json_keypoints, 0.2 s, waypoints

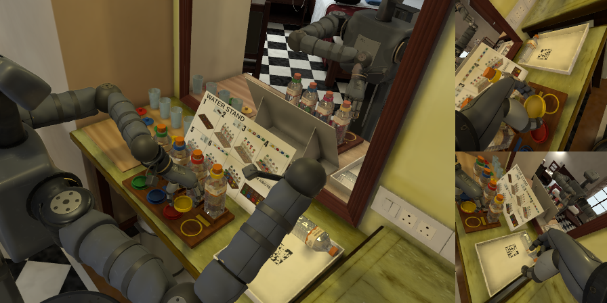R 442 -502 312, 0 0 -100, 82 57 0, 24, tips 15 20 124, 15 74 126, 6 44 74, -10 40 66, -22 39 60. L 399 -194 126, 0 1 -100, -80 60 1, 49, tips 15 -13 125, 24 -78 126, 6 -78 125, -10 -43 55, -22 -42 51. Base. Camera -126 -820 966, 59 53 -62, 71 -70 7
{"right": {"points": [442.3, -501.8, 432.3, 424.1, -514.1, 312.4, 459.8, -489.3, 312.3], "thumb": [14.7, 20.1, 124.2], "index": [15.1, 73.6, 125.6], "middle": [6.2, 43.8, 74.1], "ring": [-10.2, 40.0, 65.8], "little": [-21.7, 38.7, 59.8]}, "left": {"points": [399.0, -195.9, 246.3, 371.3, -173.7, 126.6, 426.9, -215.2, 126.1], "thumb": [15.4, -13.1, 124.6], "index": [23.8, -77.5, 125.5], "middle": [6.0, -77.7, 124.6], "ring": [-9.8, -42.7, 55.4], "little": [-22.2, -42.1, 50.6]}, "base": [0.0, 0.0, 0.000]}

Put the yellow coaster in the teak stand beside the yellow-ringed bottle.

{"right": {"points": [442.2, -501.3, 431.7, 423.9, -513.6, 311.7, 459.6, -488.7, 311.6], "thumb": [14.7, 20.2, 124.2], "index": [14.9, 73.4, 124.8], "middle": [6.2, 43.8, 73.6], "ring": [-10.3, 40.0, 65.8], "little": [-21.4, 38.6, 59.9]}, "left": {"points": [405.2, -210.9, 198.2, 383.4, -193.3, 78.3, 426.3, -227.1, 78.0], "thumb": [16.7, -27.2, 123.3], "index": [22.8, -68.4, 124.4], "middle": [6.0, -73.0, 123.7], "ring": [-10.0, -42.0, 55.8], "little": [-21.9, -42.1, 50.5]}, "base": [-0.1, 0.0, 0.000]}
